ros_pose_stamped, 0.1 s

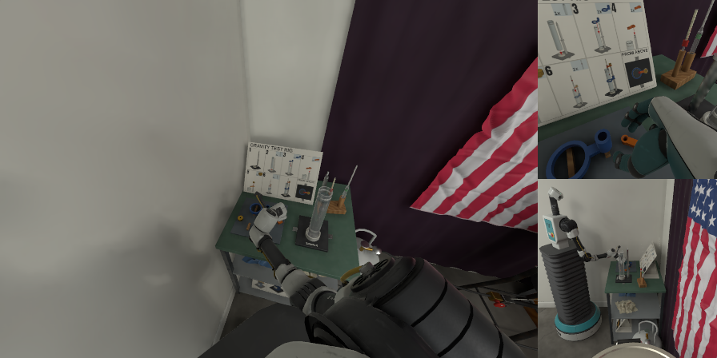R 521 -370 78, 57 -2 -82, -3 -100 -1, 38, tips 15 21 124, 24 75 125, 6 74 125, -10 41 66, -22 39 60. Base. Head -33 42. Camera 61 -50 799, 62 -41 -67, -55 -84 0
pose: {position: {x: 0.5206, y: -0.3698, z: 0.0779}, orientation: {x: 0.954, y: -0.017, z: 0.301, w: 0.003}}
gripper: {position: 0.0382}
thumb: {thumb_x: 0.0152, thumb_y: 0.0213, thumb_z: 0.1243}
index: {index_x: 0.0236, index_y: 0.0747, index_z: 0.1253}
middle: {middle_x: 0.0063, middle_y: 0.0742, middle_z: 0.1253}
ring: {ring_x: -0.0100, ring_y: 0.0405, ring_z: 0.0659}
little: {little_x: -0.0215, little_y: 0.0391, little_z: 0.0596}
base: {forward: 0.0000, left: 0.0000, turn_left: 0.000}
head: {pan: -0.582, tilt: 0.733}

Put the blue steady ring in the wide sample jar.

pose: {position: {x: 0.5394, y: -0.3700, z: 0.0664}, orientation: {x: 0.953, y: -0.020, z: 0.302, w: 0.009}}
gripper: {position: 0.0269}
thumb: {thumb_x: 0.0162, thumb_y: 0.0323, thumb_z: 0.1223}
index: {index_x: 0.0236, index_y: 0.0687, index_z: 0.1243}
middle: {middle_x: 0.0063, middle_y: 0.0682, middle_z: 0.1233}
ring: {ring_x: -0.0100, ring_y: 0.0405, ring_z: 0.0639}
little: {little_x: -0.0215, little_y: 0.0391, little_z: 0.0576}
base: {forward: 0.0000, left: 0.0001, turn_left: 0.000}
